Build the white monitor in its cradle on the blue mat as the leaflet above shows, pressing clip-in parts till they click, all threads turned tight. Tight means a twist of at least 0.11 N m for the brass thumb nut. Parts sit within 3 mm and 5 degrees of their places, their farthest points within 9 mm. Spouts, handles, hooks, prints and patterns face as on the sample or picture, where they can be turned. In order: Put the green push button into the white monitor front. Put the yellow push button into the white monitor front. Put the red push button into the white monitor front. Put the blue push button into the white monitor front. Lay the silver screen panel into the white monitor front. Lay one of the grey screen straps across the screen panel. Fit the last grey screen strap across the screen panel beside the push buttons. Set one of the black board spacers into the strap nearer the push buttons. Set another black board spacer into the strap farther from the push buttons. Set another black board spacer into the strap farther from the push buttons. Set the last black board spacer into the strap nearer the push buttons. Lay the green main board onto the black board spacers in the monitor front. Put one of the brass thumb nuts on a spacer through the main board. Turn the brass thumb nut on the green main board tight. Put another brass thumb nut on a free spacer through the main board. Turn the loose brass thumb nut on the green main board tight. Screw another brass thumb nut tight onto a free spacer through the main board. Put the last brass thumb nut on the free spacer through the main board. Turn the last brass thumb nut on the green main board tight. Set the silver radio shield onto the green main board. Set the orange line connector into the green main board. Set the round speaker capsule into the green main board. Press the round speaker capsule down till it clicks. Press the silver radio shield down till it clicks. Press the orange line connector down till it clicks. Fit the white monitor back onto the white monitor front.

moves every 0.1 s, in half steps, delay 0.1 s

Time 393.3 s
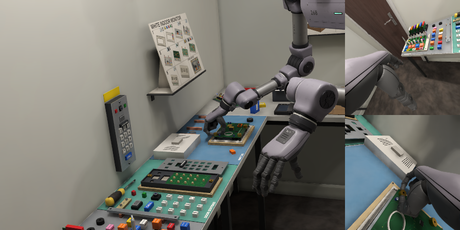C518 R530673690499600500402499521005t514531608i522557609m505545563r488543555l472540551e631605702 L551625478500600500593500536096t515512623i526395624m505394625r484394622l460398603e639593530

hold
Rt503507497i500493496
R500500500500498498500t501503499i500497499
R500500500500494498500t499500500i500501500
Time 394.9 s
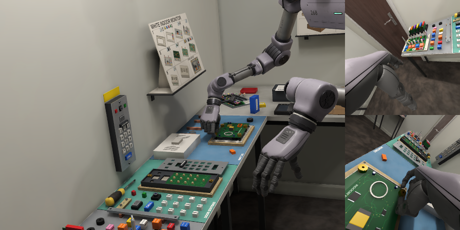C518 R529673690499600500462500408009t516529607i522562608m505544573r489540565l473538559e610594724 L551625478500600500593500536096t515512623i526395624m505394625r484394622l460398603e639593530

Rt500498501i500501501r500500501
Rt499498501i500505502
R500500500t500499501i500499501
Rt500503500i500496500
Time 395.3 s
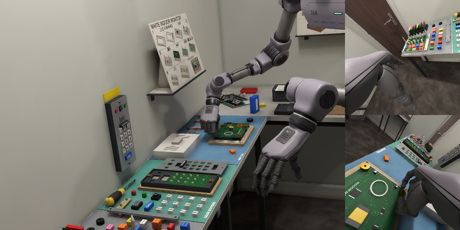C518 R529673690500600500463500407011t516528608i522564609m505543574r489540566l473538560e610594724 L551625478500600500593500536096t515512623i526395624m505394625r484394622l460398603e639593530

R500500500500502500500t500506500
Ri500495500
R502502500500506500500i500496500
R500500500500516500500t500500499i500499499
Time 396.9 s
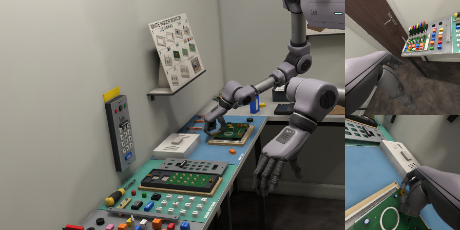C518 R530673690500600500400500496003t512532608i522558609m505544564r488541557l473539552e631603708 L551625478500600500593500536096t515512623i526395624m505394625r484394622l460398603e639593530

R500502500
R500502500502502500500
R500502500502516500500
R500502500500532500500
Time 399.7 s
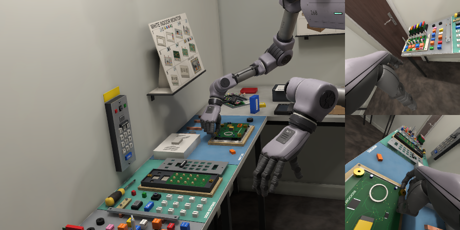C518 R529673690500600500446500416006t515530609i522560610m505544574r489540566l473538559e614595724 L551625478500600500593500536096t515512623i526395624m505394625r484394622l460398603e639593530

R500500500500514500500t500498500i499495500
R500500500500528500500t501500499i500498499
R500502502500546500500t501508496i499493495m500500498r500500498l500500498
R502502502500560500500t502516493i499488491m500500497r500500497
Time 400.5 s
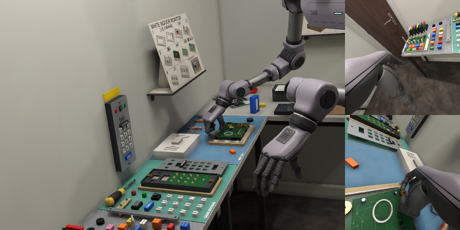C518 R530673690500600499405500470003t512532608i522557609m505544570r489540561l473538556e628601714 L551625478500600500593500536096t515512623i526395624m505394625r484394622l460398603e639593530

R498500502502562502500m500500497r500500497l500500498
R500500502502550502500
R500500502502530500500t508518491m500500497r500501497l500501498
hold
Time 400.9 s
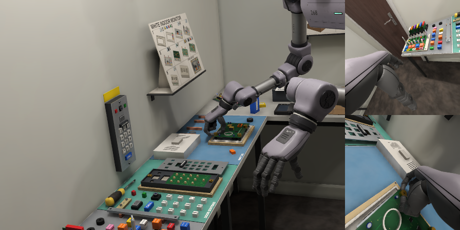C518 R530673690500600500400500506003t512532608i522557610m505544566r488541558l473538554e631604705 L551625478500600500593500536096t515512623i526395624m505394625r484394622l460398603e639593530

Rm500500497l500501498
Rm500501498r500501499l500501498
hold
R500500500500508500500
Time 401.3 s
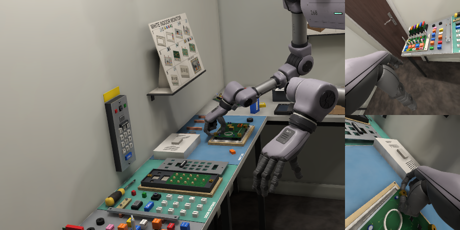C518 R530673690500600500400500507003t513532608i522557610m505545564r488542556l472539551e631604705 L551625478500600500593500536096t515512623i526395624m505394625r484394622l460398603e639593530

R500500500500518500500
R500500500500520500500
R500500500500516500500
R500500500500510498500
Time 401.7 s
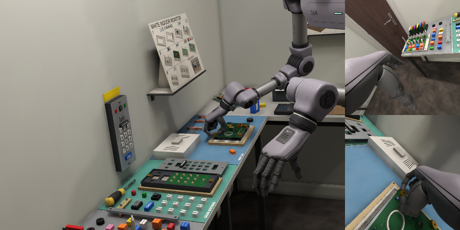C518 R530673690499600500402499519003t512532608i522557610m505545563r488542556l472539551e631604702 L551625478500600500593500536096t515512623i526395624m505394625r484394622l460398603e639593530

hold
hold
R500500500500498500500t507515493i499485491m500500499r500501500l500501500
R500500500500494500500t503507497i499493496
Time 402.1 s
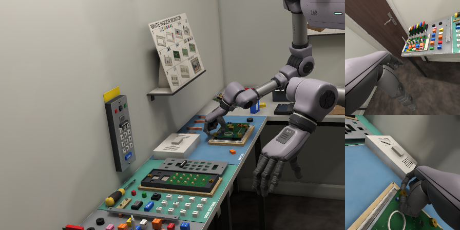C518 R530673690500600500402500520004t512532608i522557610m505545563r488542556l472540551e631605702 L551625478500600500593500536096t515512623i526395624m505394625r484394622l460398603e639593530

R498500500500480500500t500499500i500500501m500500501r500499500l500499500
R498502500500462500500i500501500m500500501r500499500l500499500
R500502500500438500500
R500502500500418500500t500500499i500502500
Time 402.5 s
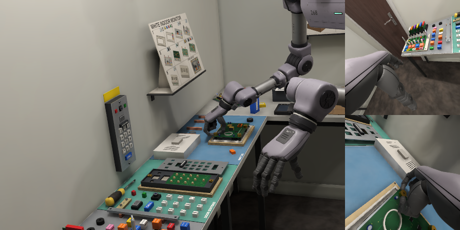C518 R529673690500600500400500492006t513530608i522558610m505545564r488542556l472539551e630603708 L551625478500600500593500536096t515512623i526395624m505394625r484394622l460398603e639593530

R498500500500410500500t499498500i500503500
R498500500500408500500t500495501i501507500m500499502r500500502l500500502
R500500498500408498500t502496501i501508500m500499505r500499505l500499505
R500500498498410498500t503498500i501507500m500499507r500499505l500498505
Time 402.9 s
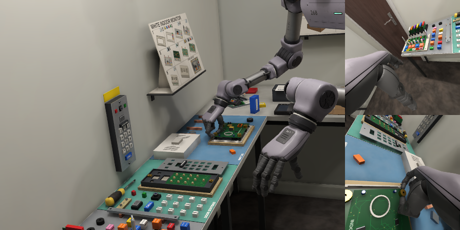C518 R529673690500600501426501433012t513527608i522564609m505544566r488541558l473539553e621597721 L551625478500600500593500536096t515512623i526395624m505394625r484394622l460398603e639593530

R500500498498422498500t503499500i500502500m500500506r500499506l500499505
R500498498498440500500t502499501i500499500m500500505r500499505
R502498498498464500500t501500500l500500502
Rt500502500m500500502r500500502
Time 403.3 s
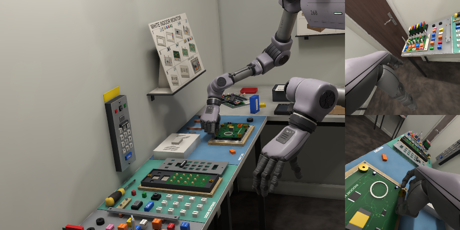C518 R529673690499600500462500407013t516526608i523566609m505543573r489540565l473538558e610594724 L551625478500600500593500536096t515512623i526395624m505394625r484394622l460398603e639593530

Ri500499500l500500501
Rm500500501
Ri500499500
Rt500504500i500496500
R500502500500502500500i500496500
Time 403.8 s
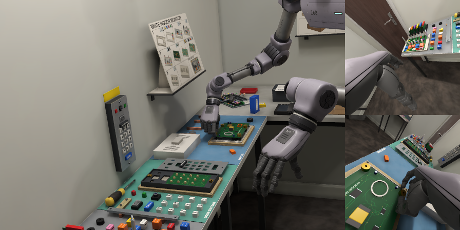C518 R529673690500600500463500407010t516529608i522564609m505543574r489540566l473538559e610594724 L551625478500600500593500536096t515512623i526395624m505394625r484394622l460398603e639593530

R500502500500504500500i500495500
R500500500500506498500t500498500i500495500
R500500498500516498500i500495500
R500500500500532500500t500502499i500498499
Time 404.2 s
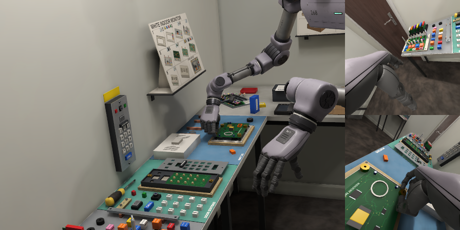C518 R529673690500600500457500410007t516529608i522558610m505543574r489540566l473538559e611595724 L551625478500600500593500536096t515512623i526395624m505394625r484394622l460398603e639593530

R500502502500550500500t501509497i500494496m500500497r500500498l500500498
R500502502500564500500t501511496i499493495r500500497
R500500502502572502500i499491495m500500497l500500497
R498500502502572502500t502511496i499490494m500500497r500500497
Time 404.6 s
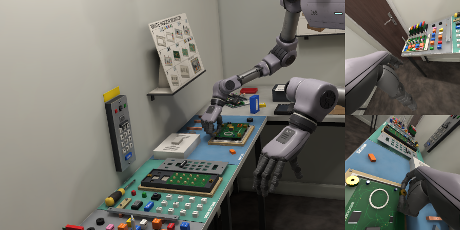C518 R530673690500600500423500436004t514532607i522558609m505544571r489540563l473538557e621597721 L551625478500600500593500536096t515512623i526395624m505394625r484394622l460398603e639593530

R498500502500572500500t503512495i499489493m500500497r500500497l500500498
R500500502500572500500t505514494i499488492m500500497l500500498
R500500500502560502500t506516492i499486491m500500497r500501497l500500498
R500500502502548502500m500500497l500501498
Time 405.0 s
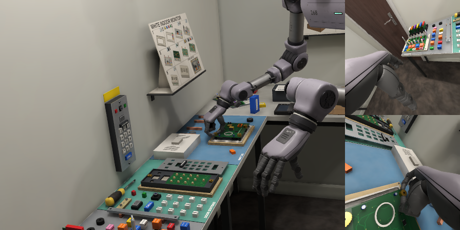C518 R530673690500600500402500481003t510532608i522557609m505544567r489541560l473538554e629602711 L551625478500600500593500536096t515512623i526395624m505394625r484394622l460398603e639593530

R498500502500528500500t509516492m500500497r500501497l500501498
Rm500500497l500501498
hold
Rt511516492m500501498r500501499l500501499
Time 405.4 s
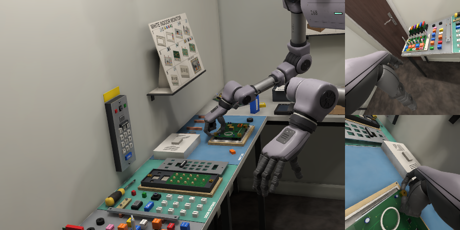C518 R530673690500600500400500493003t509532608i522557609m505544563r488542557l473539552e630603708 L551625478500600500593500536096t515512623i526395624m505394625r484394622l460398603e639593530

Rt508512494i499489493m500501499
R498500502502502500500t503504498i500496498m500500501
Rt500499500i500501500r500499501l500499501
hold
Rt500499500
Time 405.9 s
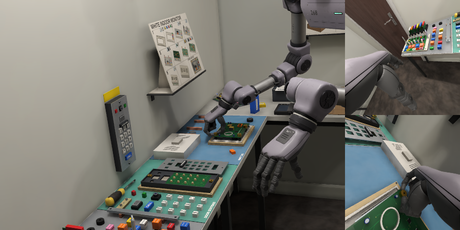C518 R529673690500600500400500494004t509531608i522558609m505544564r488541557l473539552e630603708 L551625478500600500593500536096t515512623i526395624m505394625r484394622l460398603e639593530

Rt500499500i500502500
R500496500t500496500i500504500
R500486500t502493501i501507500m500499503r500499502l500500502
R500476500500498500500t504495501m500500506r500499505l500499504
R500474500t505499501i500504501m500500506r500499506l500499505
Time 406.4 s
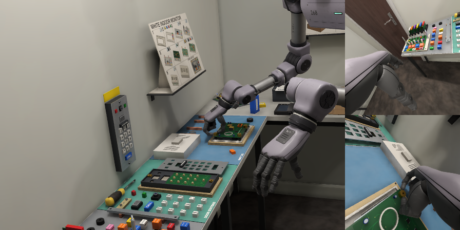C518 R529671690500600500400500494012t510526608i522564609m505543566r488541558l473538554e631602709 L551625478500600500593500536096t515512623i526395624m505394625r484394622l460398603e639593530

R500474500t504501500m500500506r500500506l500499504
R502484500m500500504l500500503
Rm500500503
Rt501500500r500500501
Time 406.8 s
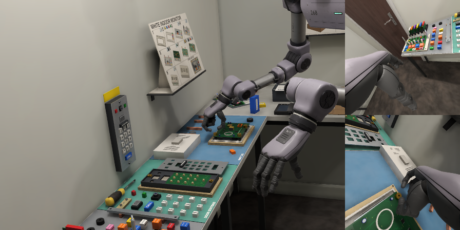C518 R530667690500600501400500493013t514526608i523566610m505543573r489540565l473537559e631601711 L551625478500600500593500536096t515512623i526395624m505394625r484394622l460398603e639593530

hold
R498502502t501502500i500498500
R491502511t500505500i499495500
R481504524500496500500
R469508542500494500500i499495500
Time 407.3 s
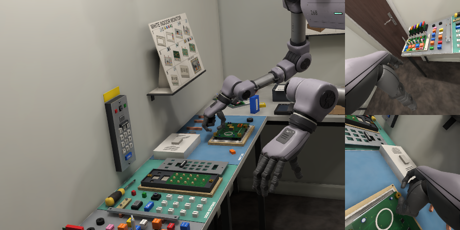C518 R528667692500600500400500492009t515529608i522563610m505543574r489540566l473538559e629601713 L551625478500600500593500536096t515512623i526395624m505394625r484394622l460398603e639593530

R459510557500494500500t500502500i499495500
R450512568500492500500t500502500i499495500
R445514577500492500500t500502500i499495500
R445514579500492502500t500503500i499494500
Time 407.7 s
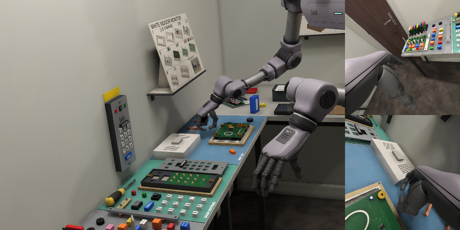C518 R519670705500600500401501487003t515532608i522557610m505543574r489540566l473538559e618597721 L551625478500600500593500536096t515512623i526395624m505394625r484394622l460398603e639593530

R445514577500492502500t500504500i499494500
R450512568500492500500t500504500
R457510560500494500500t500504500i500498499
R472512540500496500500t500504500
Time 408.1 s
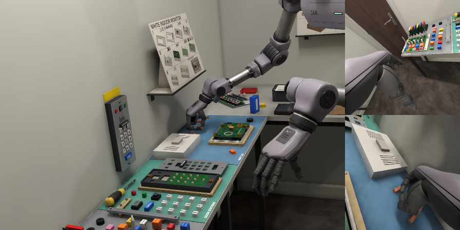C518 R507673720500600500402500481000t515536609i521550610m505543574r489540566l473538559e605593725 L551625478500600500593500536096t515512623i526395624m505394625r484394622l460398603e639593530

R484514522t500505500
R491510509502498500500t500505500
R496506502t501502499i500497499
Rt501502498i500496498m500500498r500500498l500500498
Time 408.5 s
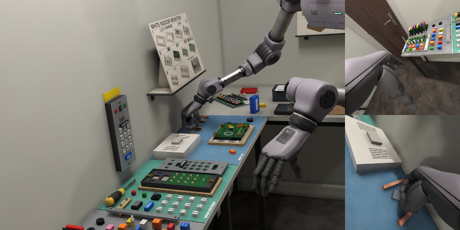C518 R504675725500600500402500479000t515541609i521551610m505543574r489540566l473538559e600593724 L551625478500600500593500536096t515512623i526395624m505394625r484394622l460398603e639593530

Rm500500497r500500497
Rm500500497r500500497l500500497
Rm500500497r500500497
R502502500m500500497r500501498l500501498
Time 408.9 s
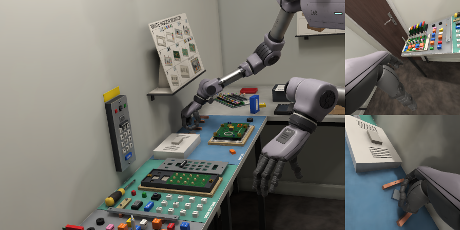C518 R504675725500600501402500479000t515540608i521550609m505543571r489540563l473538557e601593724 L551625478500600500593500536096t515512623i526395624m505394625r484394622l460398603e639593530

R502510500
R500520500
R500520498i500498499
R502516498t500502499
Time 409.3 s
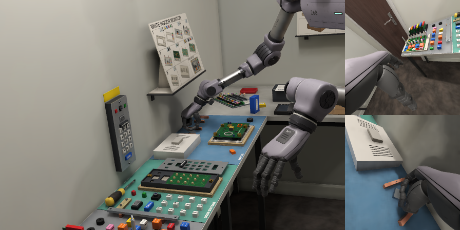C518 R504678725500600500402500479000t515540608i521550609m505543568r488541561l473539555e599594721 L551625478500600500593500536096t515512623i526395624m505394625r484394622l460398603e639593530

R510510499
R520508498t501508496i499493495
R528508497t503515493i499487491m500501499r500500499l500500499
R528508497t504517490i499484488m500500497r500501497l500501498
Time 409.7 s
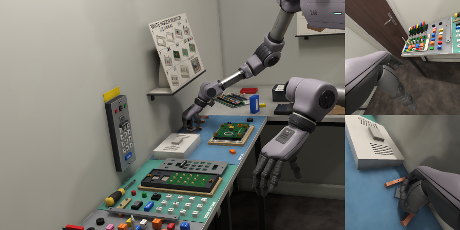C518 R506679724500600500402500479000t515541607i521549608m505543568r488541561l473539555e602594722 L551625478500600500593500536096t515512623i526395624m505394625r484394622l460398603e639593530

R528506497t504516491i499485489m500500497
R530506496m500500497r500501497l500501498
R528506497i499486490m500501498r500501498l500501498
R526504495t505514493i499487491m500501498r500501498
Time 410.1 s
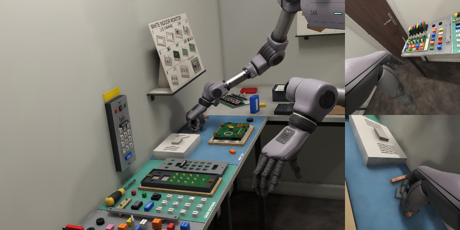C518 R511679724500600500402500479000t513543606i521547607m505544565r488542557l472540553e607594725 L551625478500600500593500536096t515512623i526395624m505394625r484394622l460398603e639593530

R522500497t505513493i499489492
R518494498t505511495i499491494
R510482499t505508496i500493495m500500501r500499501
R502476500r500499502l500499501
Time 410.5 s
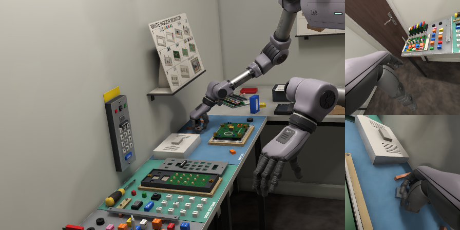C518 R515678723500600500402500479000t512544606i521547608m505545563r488543556l472540551e611593727 L551625478500600500593500536096t515512623i526395624m505394625r484394622l460398603e639593530

R500484500t505508496m500499502r500499502
R500496500t505510495i499491494l500499501
Rt504511494i499490493m500500501
Rt504510495
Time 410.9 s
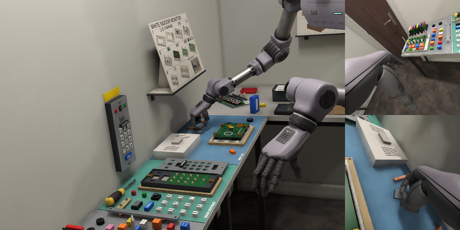C518 R515675723500600501402500479000t513543607i521548608m505544565r488542558l472539553e612592729 L551625478500600500593500536096t515512623i526395624m505394625r484394622l460398603e639593530

Rt504508496i499493495m500501498r500501498l500501499
Rt504504498i500497497m500500497l500501498
Rt503500499i500500499m500500497r500501498
Rt502499500i500501500m500500499
R500500500500502500500t501499500i500501500m500500501r500499501l500500501
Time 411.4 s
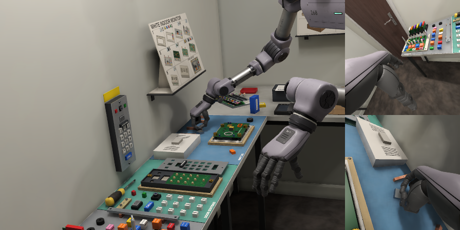C518 R515675723500600500402500479000t514542607i521550609m505544563r488543556l472540551e612592729 L551625478500600500593500536096t515512623i526395624m505394625r484394622l460398603e639593530

R500500500500508500500t501494501i501507501m500499504r500498503l500499503
R500500500500516500500t501485502i502518502m500500507r500497506l500499504
R500502500500522500500t501480500i502523501m500501508r500498507l500499505
R500502498500526500500t501484500m500500506r500499506l500499505
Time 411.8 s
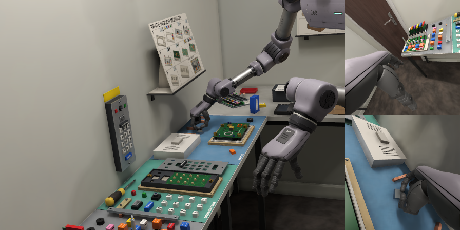C518 R515675723500600500401500487007t515531609i522562610m505544568r489540560l473539554e613593727 L551625478500600500593500536096t515512623i526395624m505394625r484394622l460398603e639593530

R498502498500530502500t500490500m500499505r500500504l500499504
R498500498500534502500t500496500l500499503
R498502500500538500500t500499500i500500499
R498502500500538500500i500499500
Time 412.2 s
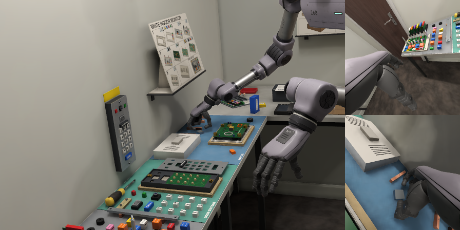C518 R515676723500600500401500510025t515519608i523575610m505543574r489540566l473538559e614596722 L551625478500600500593500536096t515512623i526395624m505394625r484394622l460398603e639593530

R498502498500536500500i500499500
R500502500500536500500
R500502500500536500500t500501500
R498500500502538500500
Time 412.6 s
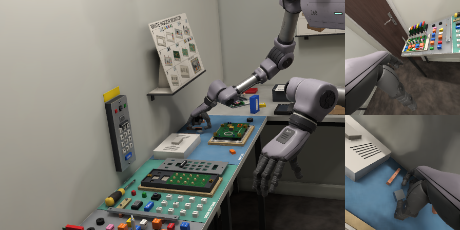C518 R514676723500600500407500537025t515519608i523574610m505543574r489540566l473538560e614599717 L551625478500600500593500536096t515512623i526395624m505394625r484394622l460398603e639593530

R498500498502536500500
R500502498500536500500
R500502500500536500500
R500502500500536500500
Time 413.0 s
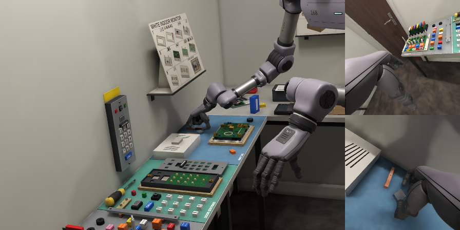C518 R514676723500600500421500561024t515519608i523574610m505543574r489540566l473538560e611601711 L551625478500600500593500536096t515512623i526395624m505394625r484394622l460398603e639593530

R498500498500536500500
R500502498500538498500
R498500500502536498500
R498502500502534500500
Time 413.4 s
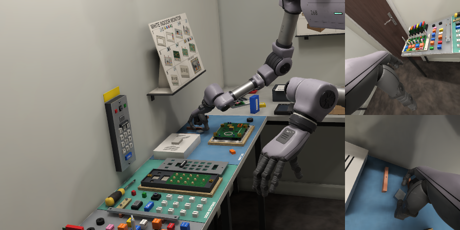C518 R514676723500600500440500580024t515519608i523574610m505543574r489540566l473538560e606603706 L551625478500600500593500536096t515512623i526395624m505394625r484394622l460398603e639593530

R498500500500530500500
R500502500500526500500
R498502500500520500500
R500504498500514500500
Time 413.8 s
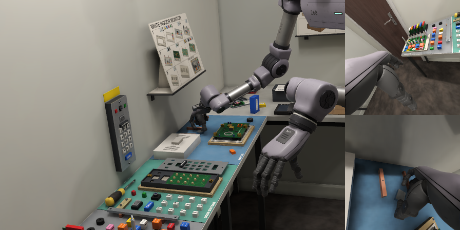C518 R514677723500600500459500591024t515519608i523574610m505543574r489540566l473538560e602603702 L551625478500600500593500536096t515512623i526395624m505394625r484394622l460398603e639593530

R498504498500508500500
R500504500
hold
hold
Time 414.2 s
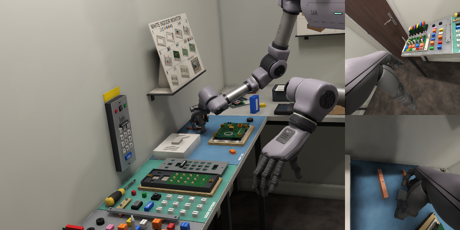C518 R513677722500600500464500593024t515519608i523574610m505543574r489540566l473538560e601603701 L551625478500600500593500536096t515512623i526395624m505394625r484394622l460398603e639593530

R500508500
R500516500500502500500
R500518498
R500514498
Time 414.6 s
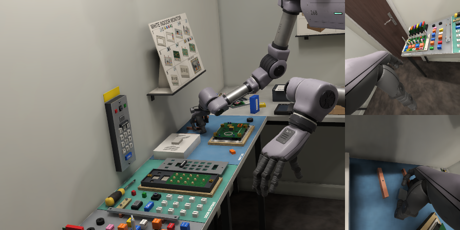C518 R514680723500600500464500593024t515519608i523574610m505543574r489540566l473538560e600603699 L551625478500600500593500536096t515512623i526395624m505394625r484394622l460398603e639593530

R500508500
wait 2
Rt500502500i500499500
Rt500505500i499495500
hold
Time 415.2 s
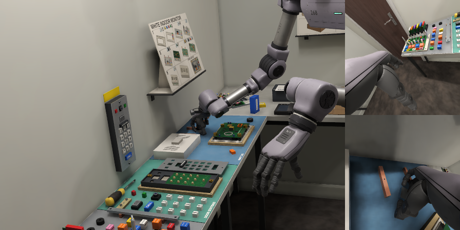C518 R513681722500600500464500593023t515520608i523573609m505543574r489540566l473538560e599603699 L551625478500600500593500536096t515512623i526395624m505394625r484394622l460398603e639593530

Ri499495500
Rt500502500i499495500
hold
Ri500498500
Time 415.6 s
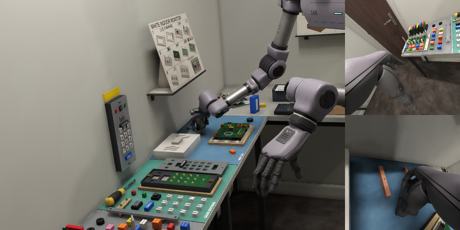C518 R514681722500600500464500593015t515524608i523566609m505543574r489540566l473538560e599603699 L551625478500600500593500536096t515512623i526395624m505394625r484394622l460398603e639593530

Rt501501499i500498499m500500499l500500499
Rt501504498i500495497m500500497r500500497l500500497
Rt501507498i499493497
R500498500m500500497r500500497l500500497
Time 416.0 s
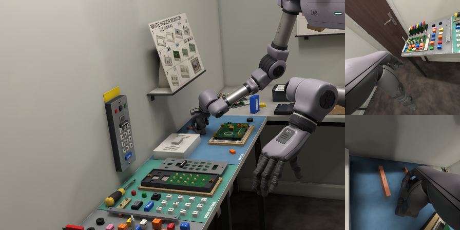C518 R514681722500600500464500593014t516525608i523565609m505543572r489540564l473538558e599603699 L551625478500600500593500536096t515512623i526395624m505394625r484394622l460398603e639593530

R500484500t501508498i500492497m500500497r500500497l500500498
R500468500500498500500m500500497l500500498
R506460499500492500500i499492497m500500497r500500497l500500498
R512462499500484500500m500500497r500501497l500501498
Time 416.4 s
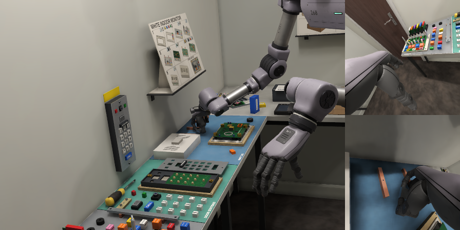C518 R514677722499600500463500593013t515526608i523565609m505543569r489540561l473538555e603603702 L551625478500600500593500536096t515512623i526395624m505394625r484394622l460398603e639593530

R516472498500478498500
R516484496500472498500i499491497m500500497r500501498l500501498
R516490496500466500500
R520492498500464500500
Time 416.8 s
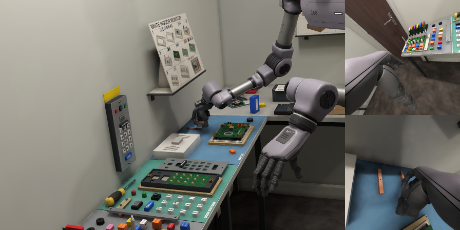C518 R517671722500600500447500585013t515526608i522565610m505543565r488541557l473539553e611602708 L551625478500600500593500536096t515512623i526395624m505394625r484394622l460398603e639593530

R522494497500464500500m500501498r500501499l500501499
R520494496500464500500
R520494496498462500500
R522494495498464500500
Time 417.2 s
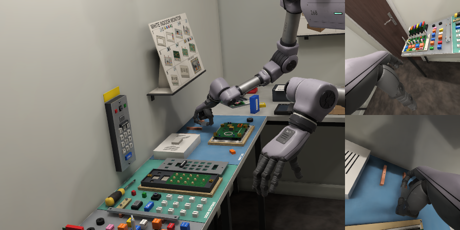C518 R521670721500600501426500567014t515526608i522565610m505544563r488542556l472540551e619600716 L551625478500600500593500536096t515512623i526395624m505394625r484394622l460398603e639593530

R522494497500464502500
R522496495500464500500
R522494495498462500500
R520494498498464500500
